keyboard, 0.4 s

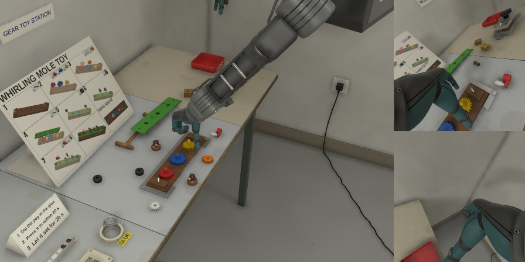R 95 662 1745, -20 95 -25, -13 22 97, 72, tips 15 -12 123, 16 105 124, 6 44 75, -10 40 66. L -19 822 1079, -1 100 1, 62 1 -79, 51, tips 15 1 126, 15 -88 123, 7 -43 74, -10 -40 66. Base. Camera 862, 1 59 80, 100 -1 0

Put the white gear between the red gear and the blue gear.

R> x1 L> x16 thumb 0 -5 -7 index 2 19 -13
